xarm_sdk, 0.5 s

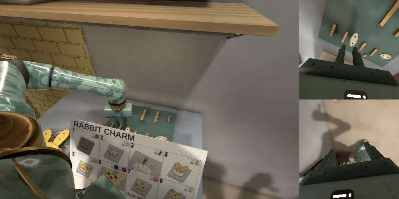R 334 -398 83, 21 1 -98, -83 -52 -18, 91. L 349 420 82, -1 0 -100, 66 -75 -1, 23. Base. Head 40 41. Camera 116 54 604, 57 48 -66, 64 -77 0
right.set_servo_cartesian([334.3, -397.5, 82.9, -169.6, -5.8, -59.1])
right.set_gripper_position(700)
left.set_servo_cartesian([348.6, 420.5, 82.1, -179.6, 0.8, 41.1])
left.set_gripper_position(175)
base.move(0.0, 0.0, 0.0)
head.move(40.0, 41.3)

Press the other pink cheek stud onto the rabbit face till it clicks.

right.set_servo_cartesian([333.9, -397.6, 82.8, -169.5, -5.8, -59.1])
left.set_servo_cartesian([366.7, 322.8, 52.7, -179.9, 0.6, 26.2])
base.move(0.0, 0.1, 0.0)
head.move(39.9, 41.3)
